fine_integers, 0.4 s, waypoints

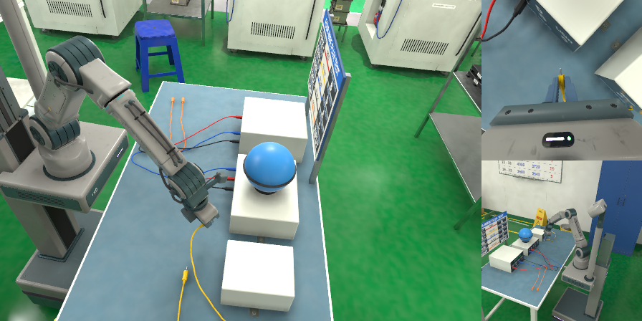R 576 -159 83, 16 20 -97, 80 -60 1, 12. Base. Camera 714 -714 904, -7 71 -71, 98 18 7
57575,-15932,8275,-26929,-13501,-3552,1164,0,0,0

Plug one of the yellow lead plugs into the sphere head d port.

57186,-9205,8352,-29682,-7232,-3948,23,-4,1,-1
